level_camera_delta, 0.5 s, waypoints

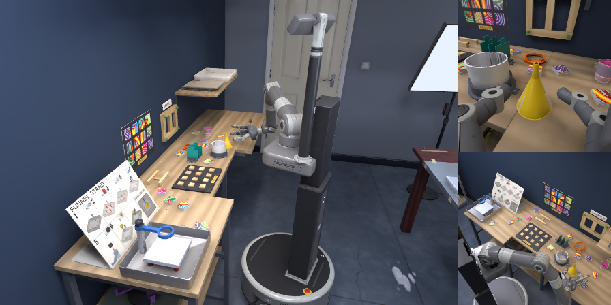R 48 866 2108, -97 21 -11, -11 0 99, 72, tips 0 -49 175, 30 123 158, 0 46 178, -30 125 157. Base. Camera 951, 0 43 90, 100 -1 0

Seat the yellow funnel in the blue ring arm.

R488509500500500500492t500503500i500501499m500498500r500500501 B500500500
